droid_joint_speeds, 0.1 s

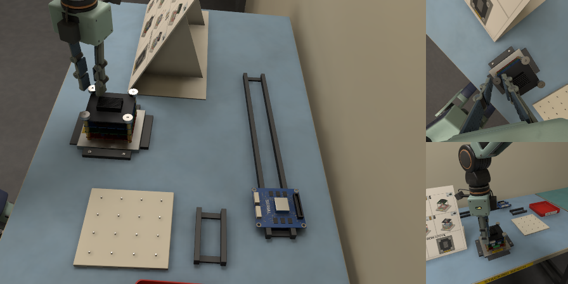R joints 1 8 31 115 -5 59 -36, 377 182 100, 0 0 -100, 93 -38 0, 28. Torso joints 224. Base. Camera 585 -499 675, 6 68 -73, 100 1 9

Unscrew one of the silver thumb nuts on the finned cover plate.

[-0.18, -0.01, -0.20, 0.00, 0.04, 0.00, 2.00, 0.80, 0.000, 0.000, 0.000, 0.00]
